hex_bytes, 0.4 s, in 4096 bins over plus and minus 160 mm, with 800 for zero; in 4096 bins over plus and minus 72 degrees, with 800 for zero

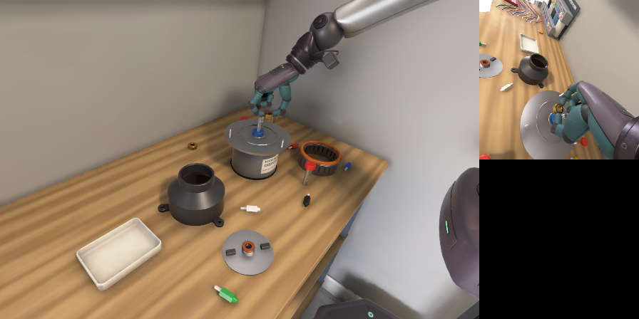R 97 300 614, 0 100 0, -98 0 -18, 7, tips 17 31 106, 18 63 107, 6 44 67, -10 41 59, -22 41 54. Base. Camera 483, 5 58 81, 100 -8 0

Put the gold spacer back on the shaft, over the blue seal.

6D88528CA7FE7FD843FFF800800800800800800800800800800800800800800800800800800
